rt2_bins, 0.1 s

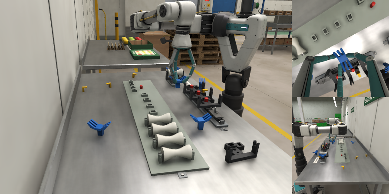R 460 -60 124, 1 0 -100, -100 4 -1, 36, tips 0 -22 199, 25 15 200, -20 10 198. Base. Camera 1278 548 438, -66 -66 -37, -71 70 2

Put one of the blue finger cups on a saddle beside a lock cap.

0 112 135 126 127 129 126 224 128 128 128 128 128 128 128 128 128 128 128 128
